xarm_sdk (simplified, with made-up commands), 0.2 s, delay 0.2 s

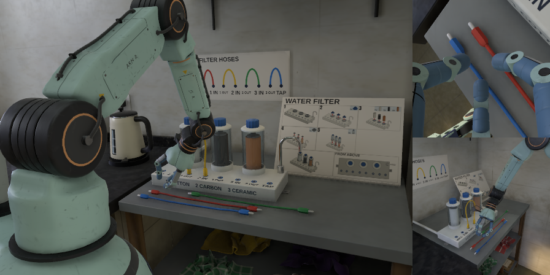R 435 329 64, -17 58 -80, 49 -65 -58, 27, tips 0 -22 147, 19 11 147, -18 10 147. Base. Camera -201 -546 495, 66 70 -27, 71 -70 -6
arm.set_servo_cartesian([434.5, 328.6, 63.6, -143.9, -9.8, 29.7])
arm.set_gripper_position(161)
arm.move_thumb(0.0, -21.8, 146.7)
arm.move_index(18.6, 10.7, 146.9)
arm.move_middle(-18.3, 10.3, 146.7)
base.move(0.0, 0.0, 0.0)

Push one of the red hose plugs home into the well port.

arm.set_servo_cartesian([426.9, 349.3, 41.6, -138.1, -0.3, 17.8])
arm.set_gripper_position(159)
arm.move_thumb(0.0, -21.0, 146.9)
arm.move_index(17.9, 10.9, 146.3)
arm.move_middle(-18.2, 10.2, 146.8)
base.move(0.1, 0.1, 0.0)
